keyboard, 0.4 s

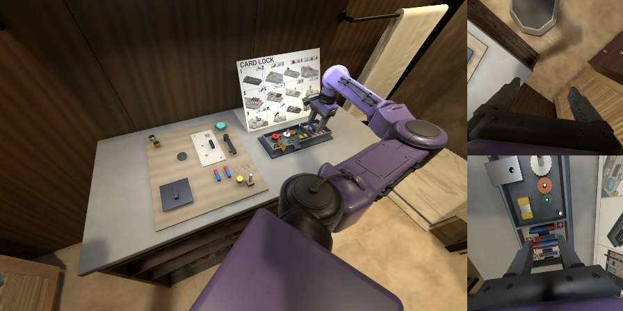R 362 496 604, 0 100 0, -37 0 93, 49. L -400 322 -14, 0 100 0, -60 0 -80, 94. Base. Head -53 49. Camera 550, 0 76 65, 100 0 0

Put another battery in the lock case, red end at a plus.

R> f10 w1 x10
